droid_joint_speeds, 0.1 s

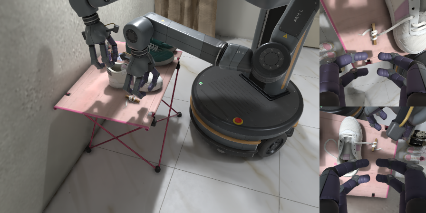R joints 56 27 -55 79 72 -97 -15, 695 -107 587, -14 23 -96, 55 83 11, 14, tips 22 -17 156, 22 17 156, -22 17 156, -22 -17 156. L joints 43 22 -62 94 47 -98 87, 611 23 509, 1 0 -100, -88 -48 0, 22, tips 22 21 156, 22 -21 156, -22 -20 155, -22 20 156. Torso joints 366. Camera 893 790 1196, -31 -66 -69, -90 44 -2

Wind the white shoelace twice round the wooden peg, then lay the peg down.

[0.10, 0.23, -0.02, 0.42, -0.14, -0.30, 0.25, 0.91, 0.000, 0.000, 0.000, 0.000, 0.000, 0.000, 0.000, 0.000, 0.000, 0.000, 0.000, 0.000, 0.01, 0.13, 0.12, 0.23, 0.08, -0.17, 0.01, 0.85, 0.000, 0.000, 0.000, 0.000, 0.000, 0.000, 0.000, 0.000, 0.000, 0.000, 0.000, 0.000, 0.001]
